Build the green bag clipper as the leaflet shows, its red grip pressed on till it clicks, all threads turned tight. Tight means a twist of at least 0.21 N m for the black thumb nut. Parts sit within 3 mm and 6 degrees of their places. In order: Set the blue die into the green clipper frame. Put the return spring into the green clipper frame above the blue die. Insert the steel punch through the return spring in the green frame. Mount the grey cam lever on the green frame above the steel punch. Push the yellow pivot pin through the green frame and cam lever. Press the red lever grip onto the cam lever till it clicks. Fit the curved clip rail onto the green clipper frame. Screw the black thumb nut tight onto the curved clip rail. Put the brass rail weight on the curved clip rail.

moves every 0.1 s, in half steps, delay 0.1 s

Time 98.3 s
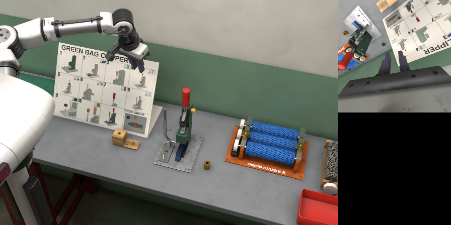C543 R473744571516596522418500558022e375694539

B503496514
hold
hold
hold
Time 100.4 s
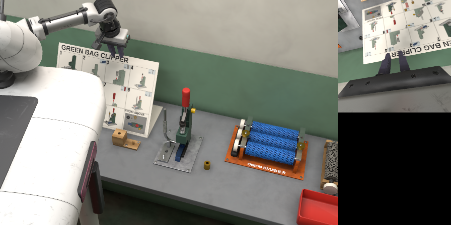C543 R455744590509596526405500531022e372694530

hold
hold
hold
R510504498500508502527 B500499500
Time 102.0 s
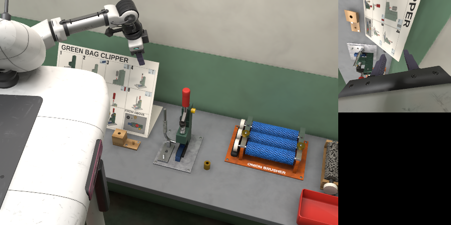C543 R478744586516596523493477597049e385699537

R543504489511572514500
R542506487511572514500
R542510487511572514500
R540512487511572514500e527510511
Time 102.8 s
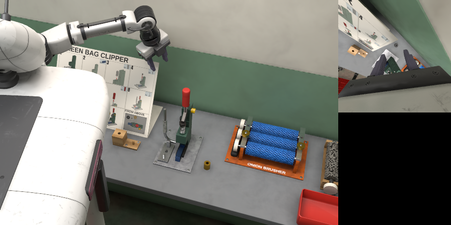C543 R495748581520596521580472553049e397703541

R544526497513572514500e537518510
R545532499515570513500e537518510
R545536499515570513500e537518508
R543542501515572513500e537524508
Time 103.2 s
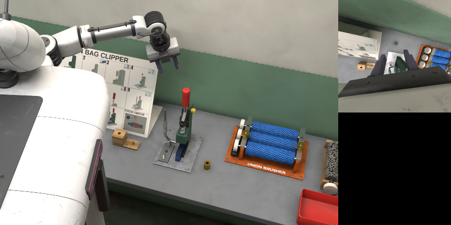C543 R504754580521596520597477506049e404706543

R542548505515572513500e539526508
R542562507515570511500e537536508
R541574510515570511500e534542507
R535592509513566512500e532546505
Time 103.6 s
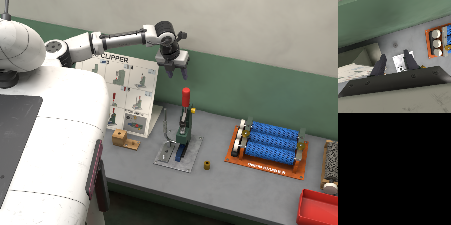C543 R512765581522596519590487457049e411712545

R531606510513560512500e529554504
R521620504510548508500e521562504
R510626500509534504500
R498620492505520503500e502554500
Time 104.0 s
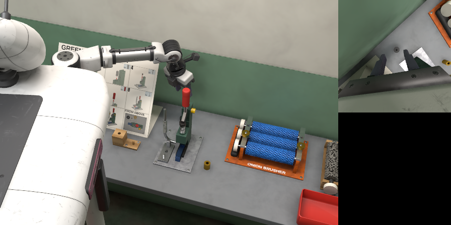C543 R518786582523596517567498426049e418722546

R496604489502510502500
R494574491502506502500
R496546493
R498520498
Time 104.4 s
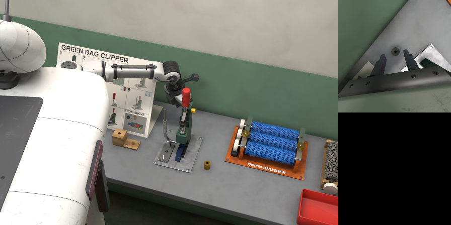C543 R517805581523596518561500421049e418732546

hold
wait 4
R498500500
hold
hold
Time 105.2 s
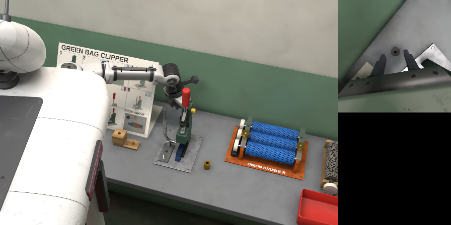C543 R517807580523596518561500421049e418734545

hold
R502512500500502500500
R504524499500506500500
R504538501500506500500
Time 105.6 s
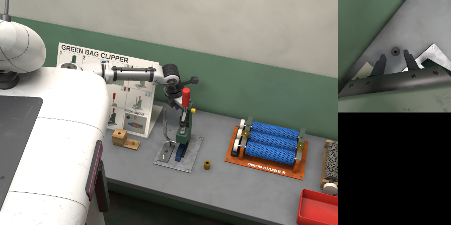C543 R517808580523596518561500421049e418734545

R505542503500504500500
R505540503
R504530501
R502516502
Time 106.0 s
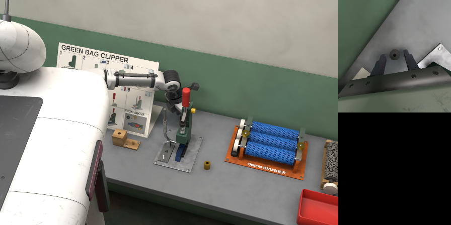C543 R518816581523596517559500419049e419739545

Re502496500
R500500500
hold
hold
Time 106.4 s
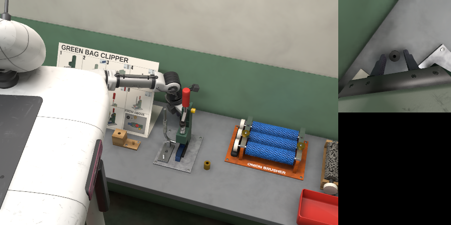C543 R518817581523596517559500419049e420739545

hold
R500500500500500500460
R500500500500500500460
R500500500500500500460
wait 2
R500500500500500500464
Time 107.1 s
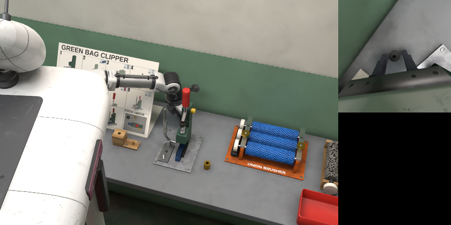C543 R518817581523596517559500419036e420739545

hold
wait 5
R500486500
R500468502
R507438505
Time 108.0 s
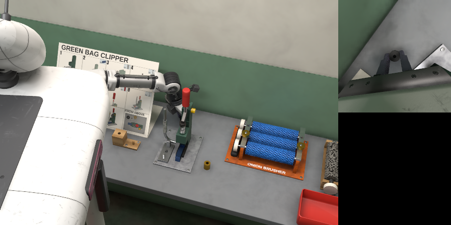C543 R518816581523596517559500419028e420739545

R514414507e505454505
R518390508500498500500e509444504
R518374506500496500500e511432504
R511368496500494500500e502434502
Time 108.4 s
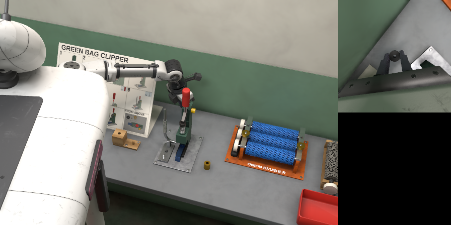C543 R520801582523596517559500419028e421731546

R503368485500492500500e494434499
R488370472500488500500e479426496
R473380459498486500500e468432495
R458386448500482500500e453432492
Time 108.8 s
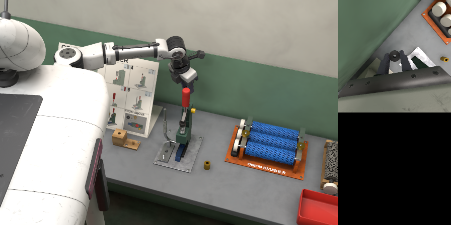C543 R521775580522596519564500423028e420717546

R450394437500478500500e448434489
R445404424500474500500e448434485
R445418414498468500500e453436481
R446448401498462500500e459444480
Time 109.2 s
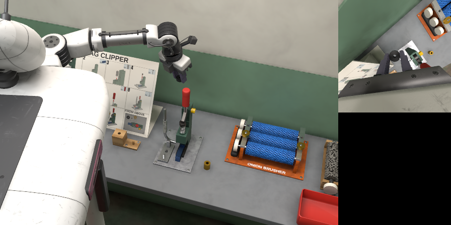C543 R511753567520595522574500433028e410704543

R451480388498458500500e470456482
R459524386498458500500e483474489
R469560394498462500500e499488496
R477594413498468502500
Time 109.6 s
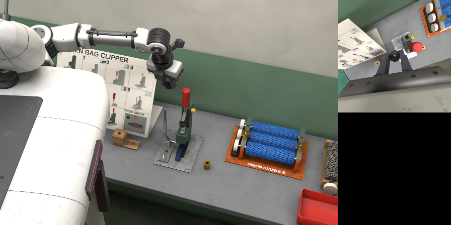C543 R501747547514595526589500455028e403695540

R483612430500474500500
R489622447500480500500
R493628459500486500500e529552518
R498630472498490500500e532560518
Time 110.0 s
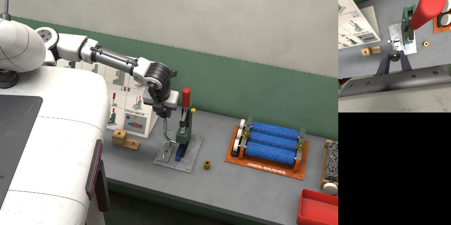C543 R497768532508596528596500473028e407699542

R502630483500492500500e534562515
R505622493e531562512
R505608497500498500500
R504576499
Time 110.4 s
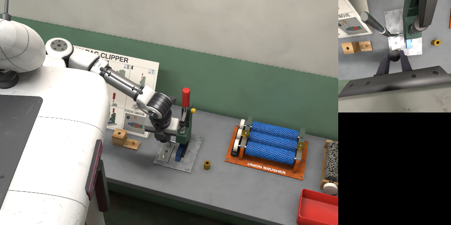C543 R497794528506596529598501479028e414711545

R502548500
R500522500
hold
hold
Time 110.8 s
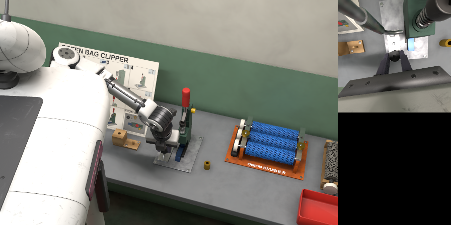C543 R498805527506596528598500479028e416719546

hold
R500500500
R500504500502498498500
R498508500
R498512498
R498512500500498500500
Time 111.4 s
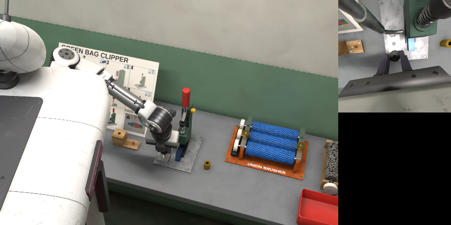C543 R498806527506596529598499480028e416719546

R500512500
R500512500
R500514500
R500514500
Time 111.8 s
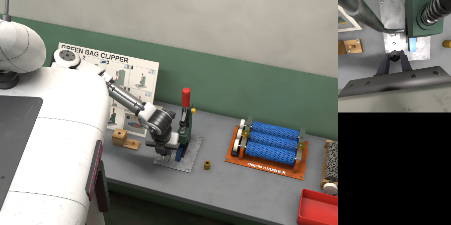C543 R497809527506596529598499481028e416721546

R500512500
R500510500
R500510500
R500510500
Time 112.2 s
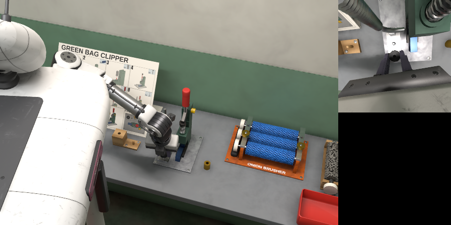C543 R497811527506596529598500480028e417723546

hold
R500504500
hold
hold
R502504500500520500500
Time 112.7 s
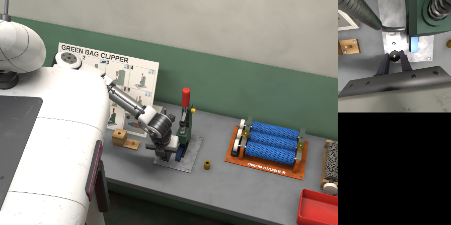C543 R497812527506596529598500481028e417723546

R502504500500538500500e485484499
R502504500500550500500
R502504500500552500500
R502504500500552500500
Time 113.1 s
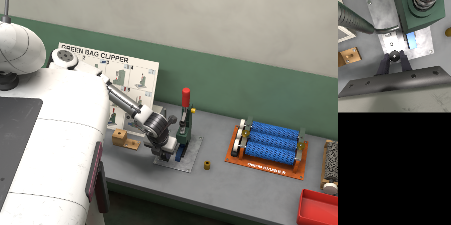C543 R497812527513595527590499457027e414721546

R502504500500548500500e483480498
R502504500500532500500
hold
R500504500500504500500
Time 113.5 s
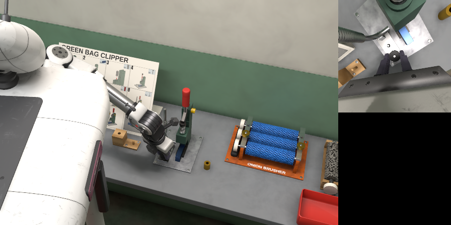C543 R497812527520595522576499435027e410717545

hold
hold
R500500500
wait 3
R500500500500500500510
R500500500500500500505
hold
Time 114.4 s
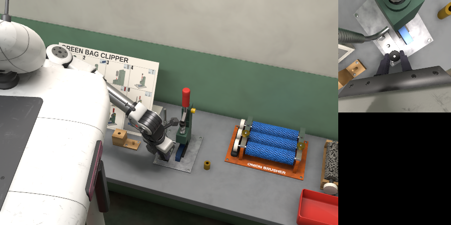C543 R497812527520595522575499434027e410717545

hold
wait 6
R502502500
hold
hold
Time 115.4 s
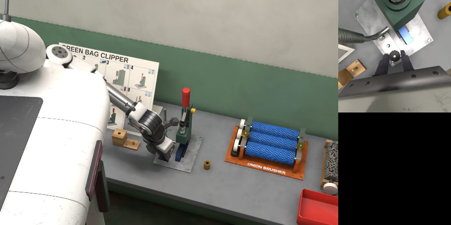C543 R497812527520595522575499434032e410717545

hold
R495504495505500497500
R490506492512502491500
R487506488516502488500
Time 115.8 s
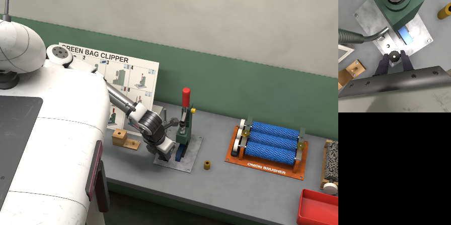C543 R497813527521595523575500434032e410717545

R489504488514502489500
R499502486509502492500
R508502490
R517500502
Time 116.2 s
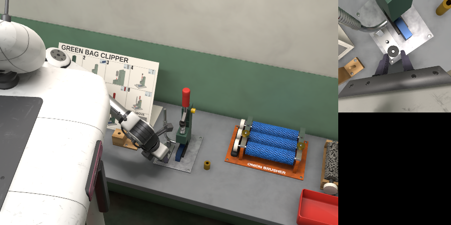C543 R495813524528591531574500433032e408720545

R524500515
R530500524
R529500522
R510500520
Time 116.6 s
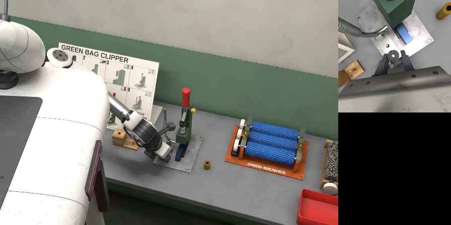C543 R498814527528591532575501433033e410720546

R496498517
R482498504
R475500489
R473500479
